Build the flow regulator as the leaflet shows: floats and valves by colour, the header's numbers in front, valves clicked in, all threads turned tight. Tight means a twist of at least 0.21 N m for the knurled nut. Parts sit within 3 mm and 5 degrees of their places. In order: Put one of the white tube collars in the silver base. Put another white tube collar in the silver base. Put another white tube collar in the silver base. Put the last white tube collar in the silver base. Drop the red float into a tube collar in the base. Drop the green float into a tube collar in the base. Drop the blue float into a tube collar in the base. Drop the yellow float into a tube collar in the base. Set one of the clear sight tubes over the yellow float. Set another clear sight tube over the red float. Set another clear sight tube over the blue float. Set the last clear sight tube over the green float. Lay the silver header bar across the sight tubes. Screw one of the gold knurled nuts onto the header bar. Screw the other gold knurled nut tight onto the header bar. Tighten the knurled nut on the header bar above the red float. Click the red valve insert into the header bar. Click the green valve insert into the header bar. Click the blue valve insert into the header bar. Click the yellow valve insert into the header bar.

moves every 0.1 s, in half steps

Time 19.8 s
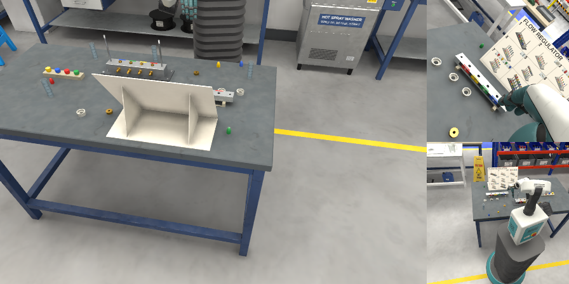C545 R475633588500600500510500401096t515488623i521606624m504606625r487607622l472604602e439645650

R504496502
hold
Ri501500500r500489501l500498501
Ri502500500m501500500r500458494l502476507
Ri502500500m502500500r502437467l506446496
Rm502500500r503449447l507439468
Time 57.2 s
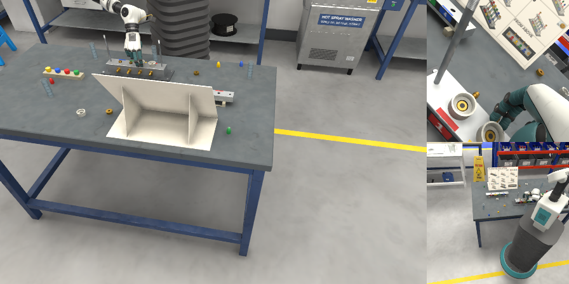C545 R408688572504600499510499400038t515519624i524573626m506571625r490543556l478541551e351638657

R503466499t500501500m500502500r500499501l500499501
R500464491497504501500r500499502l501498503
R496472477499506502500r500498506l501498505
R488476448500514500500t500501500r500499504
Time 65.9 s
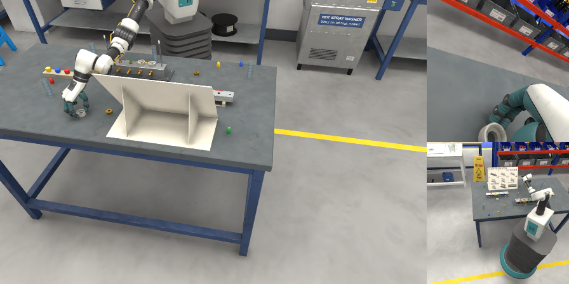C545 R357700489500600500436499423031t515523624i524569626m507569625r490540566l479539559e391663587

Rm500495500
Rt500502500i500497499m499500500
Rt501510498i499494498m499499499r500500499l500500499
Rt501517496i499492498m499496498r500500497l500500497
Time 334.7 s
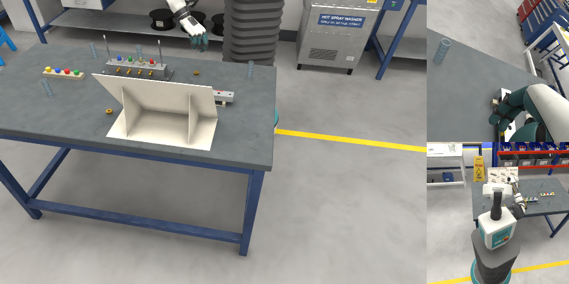C545 R485659554501600500585498447028t514526624i524569625m507568625r490540566l478539559e469631641

R617526520500488500500
R616528522500490500500
R616528522500492500500
R615528524501494503500
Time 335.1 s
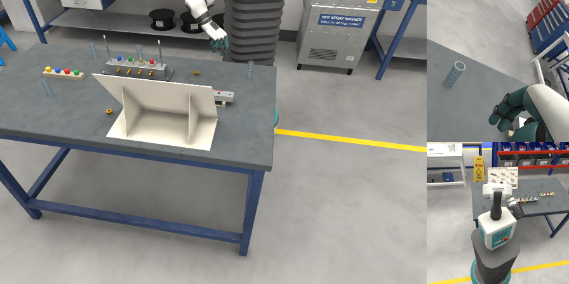C545 R507665558501600500588499452028t514526624i524569625m507568625r490540566l478539559e483642642

R616528525
R615528524
R615530524
R614530521500502500500
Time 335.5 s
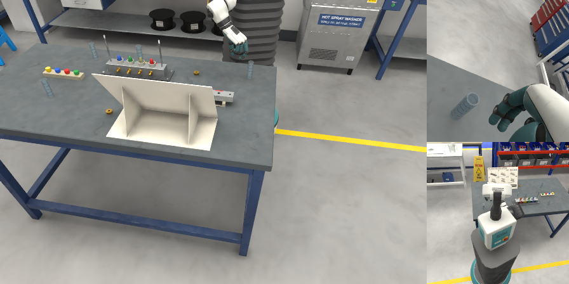C545 R530672562500600500588500453028t514526624i524569625m507568625r490540566l478539559e503650644

R606528519499504502500
R585524515499504502500
R560516512
R530508507500502500500
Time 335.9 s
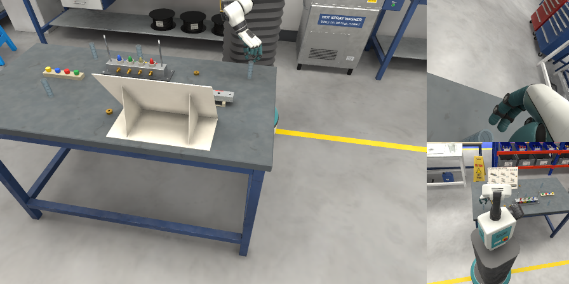C545 R545676564500600500587500451028t514526624i524569625m507568625r490540566l478539559e521654648

hold
hold
hold
hold
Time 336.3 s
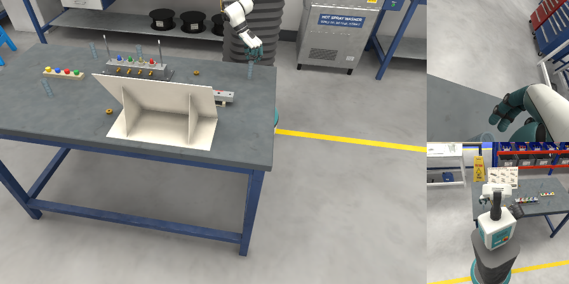C545 R545677565500600500587500450028t514526624i524569625m507568625r490540566l478539559e522654648

R502504501
R500514500
R497522501
R499520502
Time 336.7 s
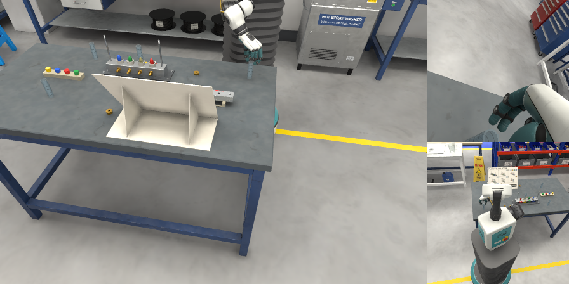C545 R545680564500600500587500450028t514526624i524569625m507568625r490540566l478539559e522654649

R501516503
R502508501
R502502501
hold
hold
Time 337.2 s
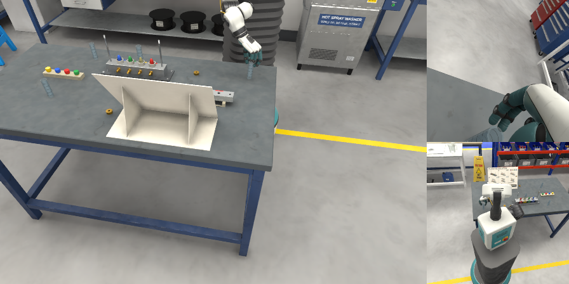C545 R545682564500600500587500451028t514526624i524569625m507568625r490540566l478539559e521654649

Rt501504500i500496500m500496500
hold
Rt500504500i500496500
Rt500499500i500496500m500496500
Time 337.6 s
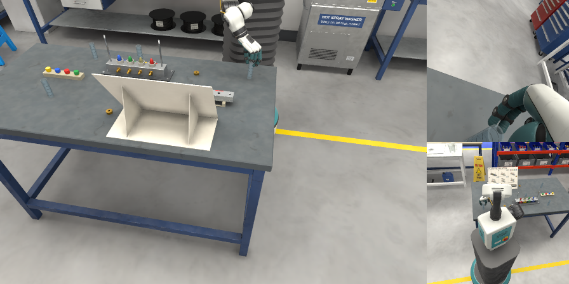C545 R545682564500600500587500450022t515528624i524565625m507564625r490540566l478539559e521654649

Ri500501500m500496500
Rt500503499i499500500m499500500
Rt501511498i499497499m499500499r500500498l501501499
Rt501513497i499495499m499498499r500500497l501501497
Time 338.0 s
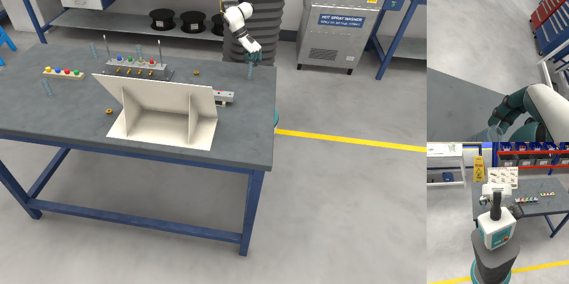C545 R545682564500600500587500450021t515529624i524565625m506564625r490540565l479539559e521654650

R503494504t501508498i500496499m500497499
R503488504t501507498i499495498m500496498r500500497l501500497
R501476503r500500497
R502464501t501509498i499494498m500496498l500500498
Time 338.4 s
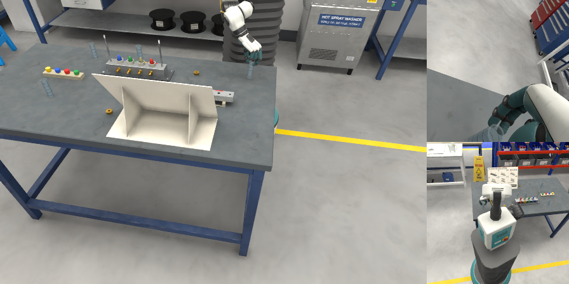C545 R545681564500600500587500450019t515530624i523565625m506563624r490540562l479540556e521654649

R502464501i499494499r500500497l500500498
hold
Rr500501497l500501498
R501496503t501510497m500496499l500501498
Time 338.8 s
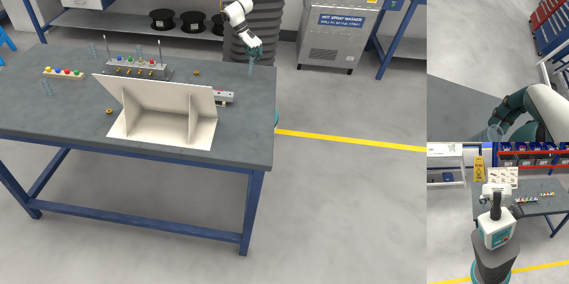C545 R545676564500600500587500450019t515530624i523565625m506563624r490540559l479540553e522654648

Rt501511497r500501498
R499494502r500501498l500501499
R489486503500498500500i499493498l500501499
R471476503r500501499
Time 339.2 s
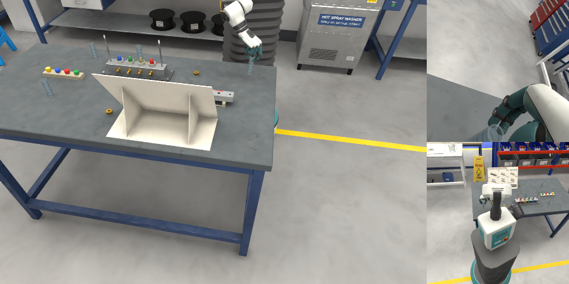C545 R544676564500600500587500451019t515530624i523565625m506563625r490541557l478541552e521653648

R443464503500496500500t501511497r499502499
R418454501500496500500
R401448498501494498500t501513497i499492498m500495498
R395450495
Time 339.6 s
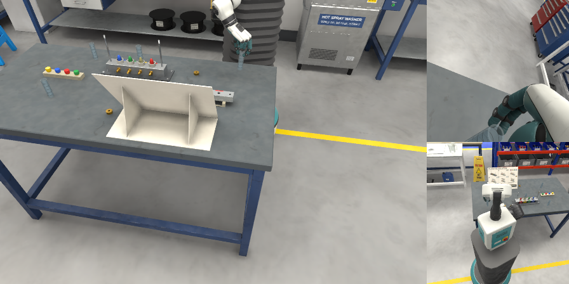C545 R532669564500600500588500453019t515530624i523565625m506563625r490543556l478542551e505651645

R392454493
R394456490
R395456488501502498500
R394458485501504498500
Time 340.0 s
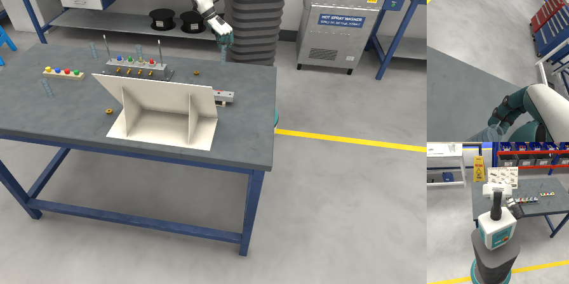C545 R508660562501600501589499454018t515530624i524565625m506563625r490543556l478542551e482643643

R391462483501506498500
R391466483501508498500
R391468483501510498500
R391472483500512500500
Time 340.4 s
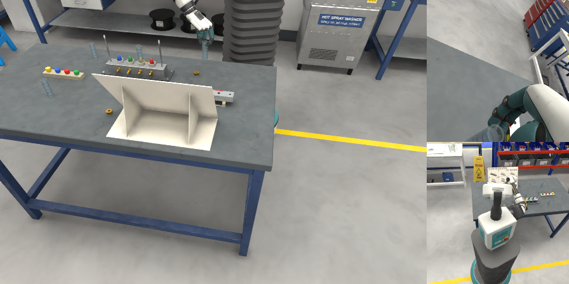C545 R486654558502600502586499449018t515530624i524564625m506563625r490543556l478542551e468631642

R388474484500514500500
R387478486500516500500
R386482488500518500500
R387488493500518500500
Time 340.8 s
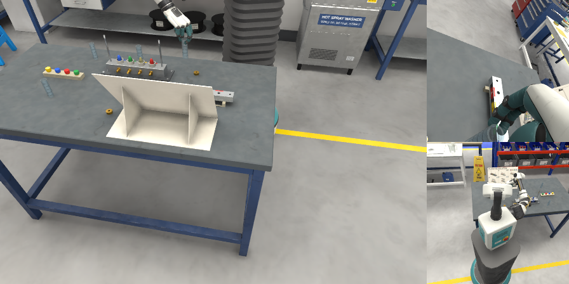C545 R463650555503600502580498441018t515530624i524564625m506563625r490543556l478542551e461621641

R386494499500520500500
R386500508500522500500
R388508521500522500500
R396516536502522501500
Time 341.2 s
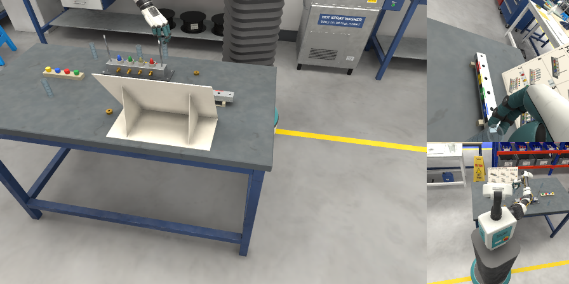C545 R440650556505600502571498430018t515530624i524564625m506563625r490543556l478542551e457613639

R408524555502522501500
R423530565500522500500
R449526561499518502500
R471520548500514500500
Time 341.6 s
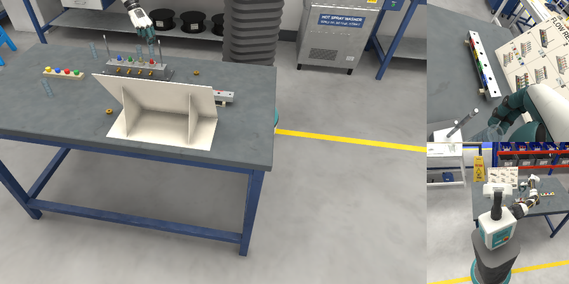C545 R424656566505600502560498420018t515530624i524564625m506563625r490543556l478542551e447611651

R492508527
hold
hold
hold
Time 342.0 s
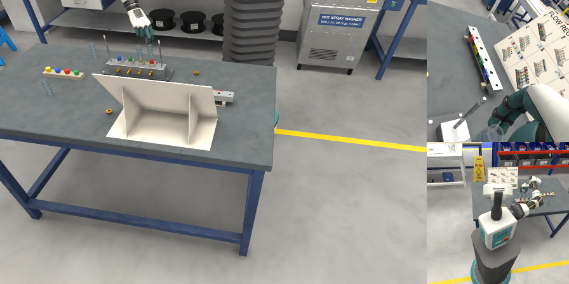C545 R423658569505600502558498418018t515530624i524564625m506563625r490543556l478542551e444610656

hold
hold
hold
R503496506
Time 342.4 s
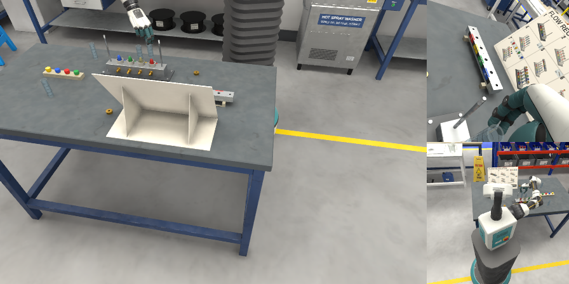C545 R423658569505600502558498419018t515530624i524564625m506563625r490543556l478542551e444610656

hold
hold
hold
R505500503499500502500
R505506503
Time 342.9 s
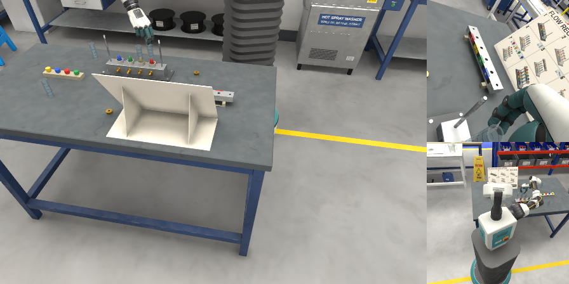C545 R423658570505600502558498419018t515530624i524564625m506563625r490543556l478542551e444610656

R505514503499500502500
R504522505
R503526504
R503526504
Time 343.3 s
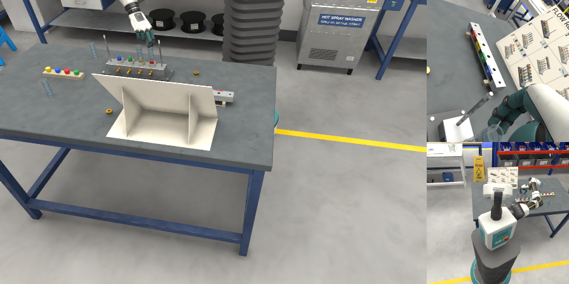C545 R423663570504600501558499419018t515530624i524564625m506563625r490543556l478542551e445611656

R504520502
R504516502
R504508502
R504504505
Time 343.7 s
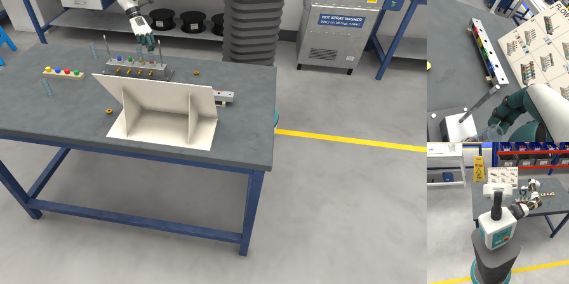C545 R423667569504600501558498418018t515530624i524564625m506563625r490543556l478542551e446613655

hold
hold
R504496502
hold
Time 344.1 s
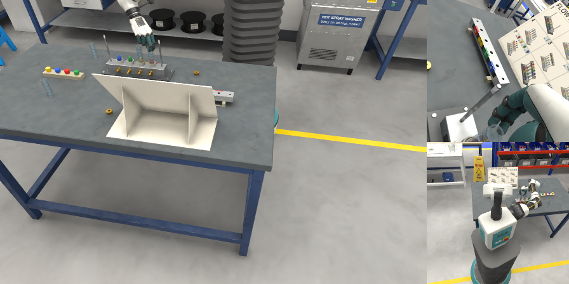C545 R423667570504600501558499419018t515530624i524564625m506563625r490543556l478542551e446613655

hold
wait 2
Rt501510497i499494498m500497499
Rt500503499i500498499m500499499
Rt500499500i500501500m500501500
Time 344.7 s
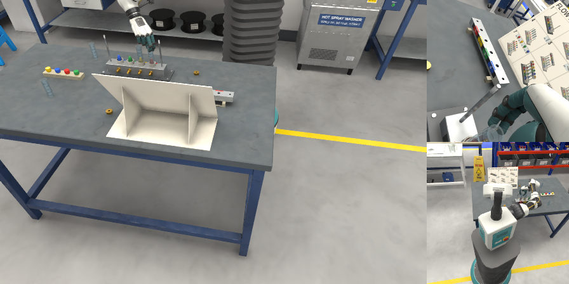C545 R423667569504600501558499419020t514529624i524565625m506563624r490543556l478542551e446614655

Rt500497500i500503500m500503500
Ri500503500m500503500
hold
R503494504t500498500r500499502l500499501
R503478504r501496503l500500503
R504460502t501499500m500501501r500499505l500499503
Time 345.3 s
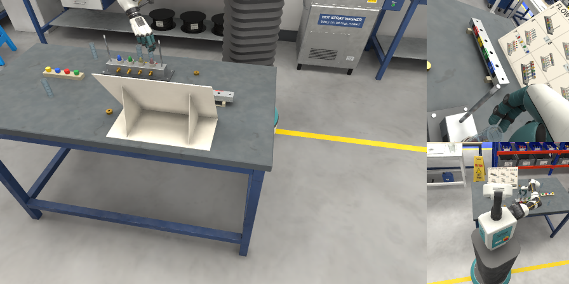C545 R423667569504600501558499419026t514526624i524568625m506567624r490542557l478541552e446613655

R506450494497504501500r500499504l501498506
R509452480498510499500m500501500r500501505
R520448456500522500500m500501500r500499505l500500503
R536442433500532500500l500500502
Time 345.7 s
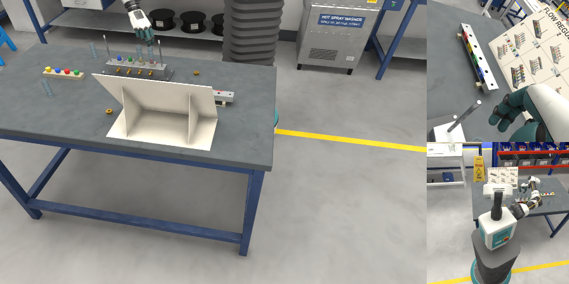C545 R423659567505600500554498416027t515526624i524568625m506568625r490541563l478539558e446611654

R555446428500538500500r500500502
R576458437500542500500r500500501
R595478456499542502500
R605492475499540502500l501500501
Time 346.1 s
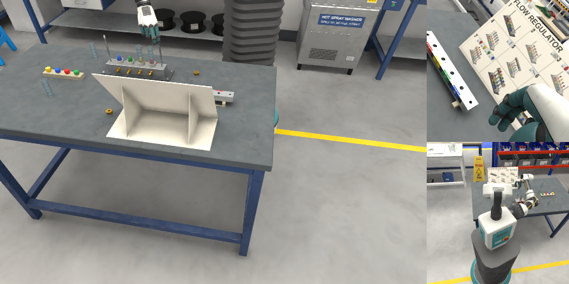C545 R437649552504600500527499404027t515526624i524568625m506568625r490540566l478539559e451617650

R594502490498530499500
R572504498498520499500
R538502502500510500500
R517500502
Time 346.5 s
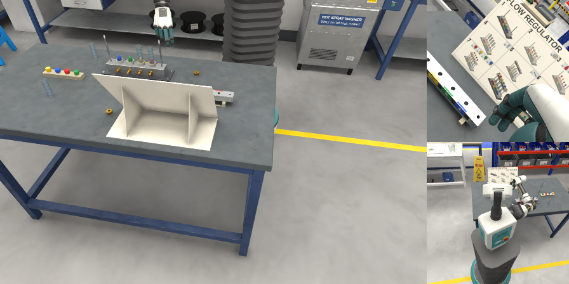C545 R452651551504600498512498401027t515526624i524568625m506568625r490540566l479539560e455625652

hold
hold
R501496503
hold
B499498501
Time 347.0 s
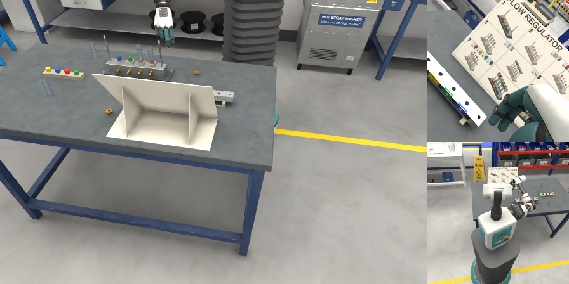C545 R452651551504600499512498401027t515526624i524568625m506568625r490540566l479539560e455625652

B498496502
B496494503
B495493503
B494491504
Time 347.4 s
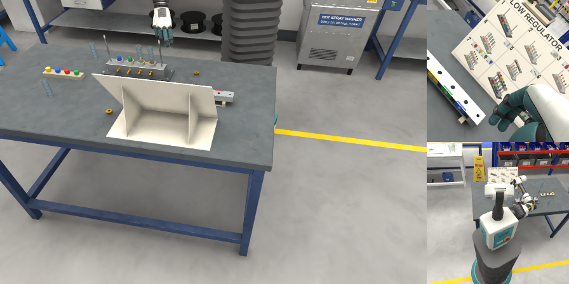C545 R450651551504600499513498401027t515526624i524568625m506568625r490540566l479539560e453625652

B493488505
B491486506
B490485507
B489483508
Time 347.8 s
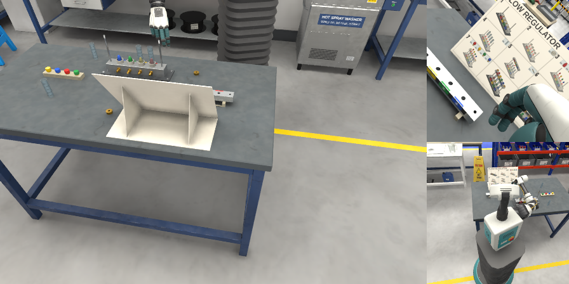C545 R447651551504600499514498401027t515526624i524568625m506568625r490540566l479539560e447625653

B488481509
B487480509
B486478510
B485476511
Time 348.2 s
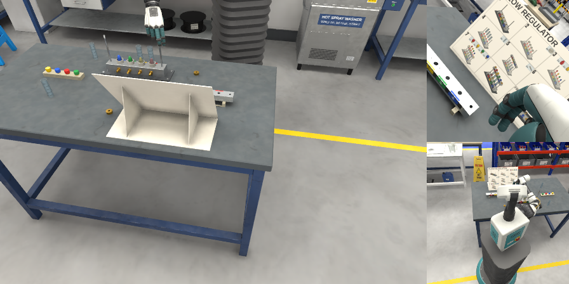C545 R441651552504600499517498402027t515526624i524568625m506568625r490540566l479539560e439625653

B484475511
B483474512
B482472513
B482470514
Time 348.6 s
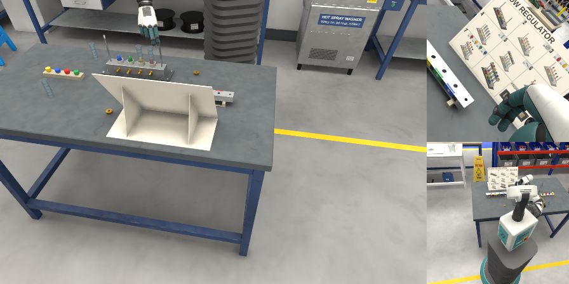C545 R434651553504600499521498402027t515526624i524568625m506568625r490540566l479539560e428625654

B481469514
B480468514
B479467515
B479466515
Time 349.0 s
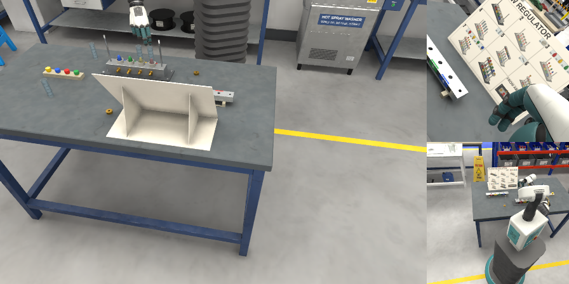C545 R425651554504600499525498403027t515526624i524568625m506568625r490540566l479539560e415625654

B478465516
B477464516
B477463516
B477462517
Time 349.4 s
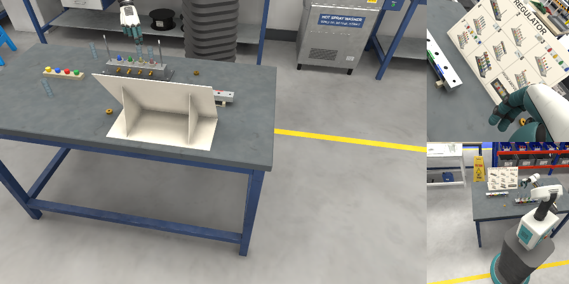C545 R415650554504600499530498405027t515526624i524568625m506568625r490540566l479539560e401625654

B477463517
B476462517
B475461518
B476461518
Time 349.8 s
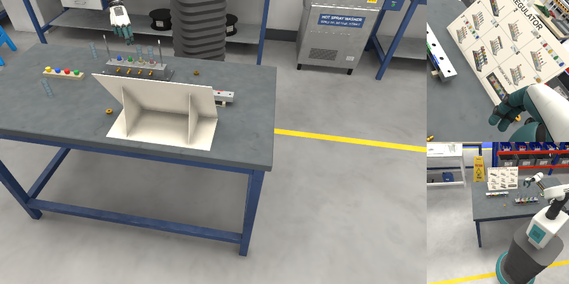C545 R404651554504600500535498406027t515526624i524568625m506568625r490540566l479539560e385625653

B476461518
B475460518
B475461518
B476461517
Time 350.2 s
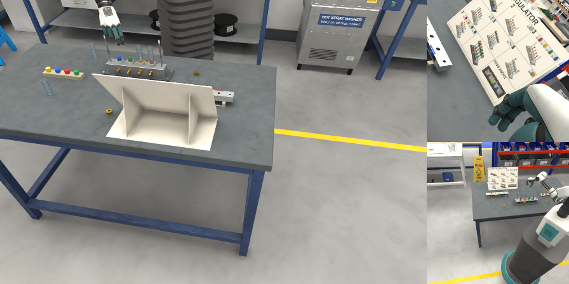C545 R394651553504600500540498408027t515526624i524568625m506568625r490540566l479539560e369625651

B476461517
B476461518
B476462518
B476462517
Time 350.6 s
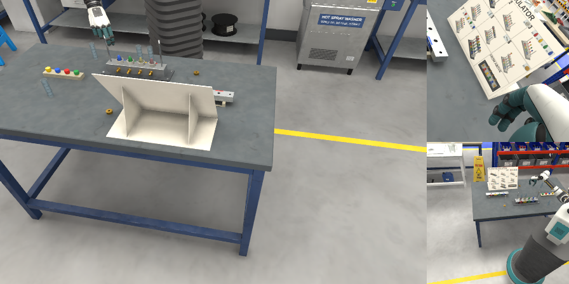C545 R385651552504600500544498410027t515526624i524568625m506568625r490540566l479539560e354625648

B477463516
B478464516
B478465516
B478465516
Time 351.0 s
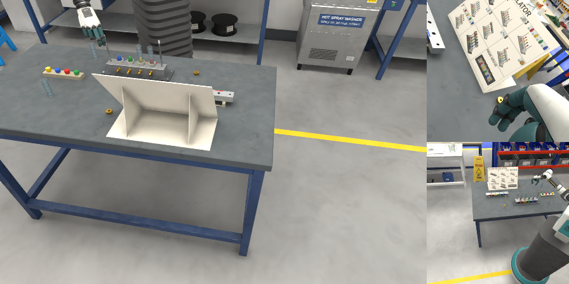C545 R374651550504600500549498413027t515526624i524568625m506568625r490540566l479539560e339625645

B478466516
B479467515
B480468514
B481470513
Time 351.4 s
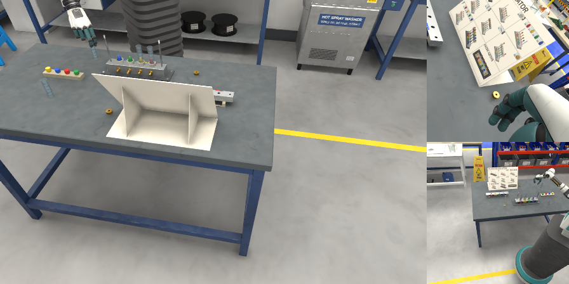C545 R366651548504600500553498415027t515526624i524568625m506568625r490540566l479539560e326625641

B482472513
B483472513
B484473512
B485475511
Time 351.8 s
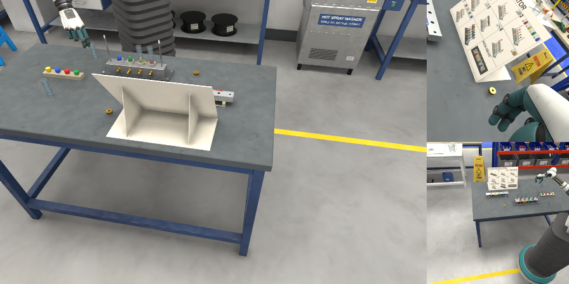C545 R358651546504600501556498417027t515526624i524568625m506568625r490540566l479539560e315625638

B485477510
B486479510
B488481509
B489482508
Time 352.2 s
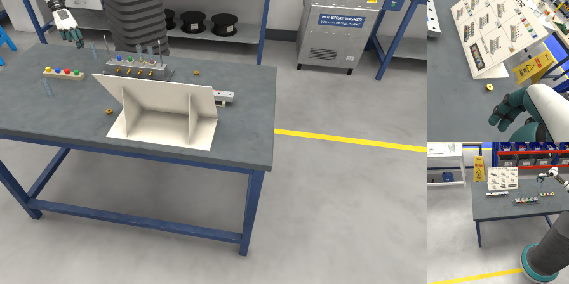C545 R353650545504600501558498419027t515526624i524568625m506568625r490540566l479539560e307625635

B489484507
B490485507
B492487506
B494489505
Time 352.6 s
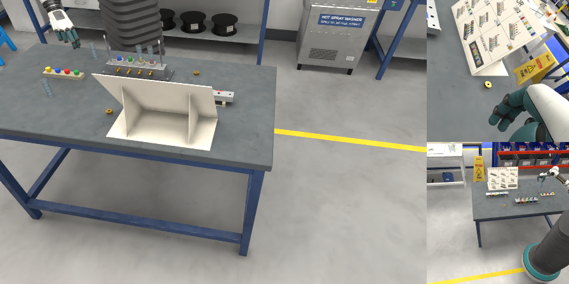C545 R349651543504600501560498420027t515526624i524568625m506568625r490540566l479539560e301625632

B495491504
B495493503
B496495502
B498498502
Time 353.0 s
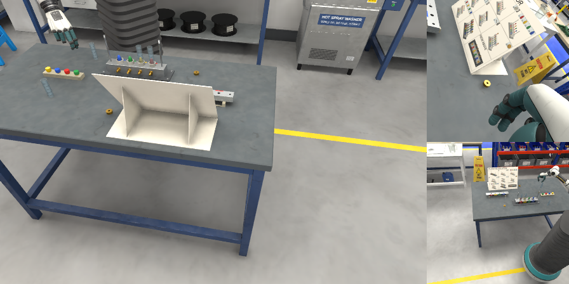C545 R347651542504600501561498420027t515526624i524568625m506568625r490540566l479539560e299625631

hold
hold
hold
hold
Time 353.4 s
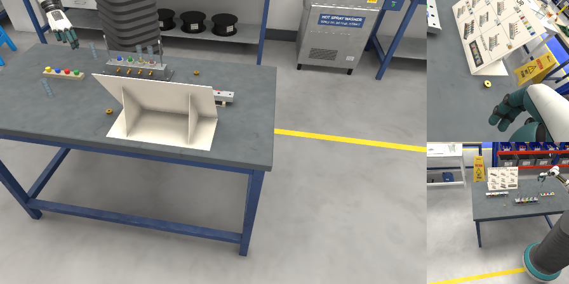C545 R348651543504600501561498421027t515526624i524568625m506568625r490540566l479539560e299625631

hold
hold
hold
hold
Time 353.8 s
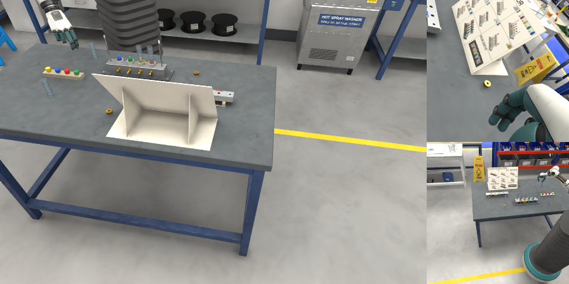C545 R347651542504600501561498421027t515526624i524568625m506568625r490540566l479539560e299625631

R504506523500506500500
R506520544499512502500
R508536573499524502500
R511546593499532502500
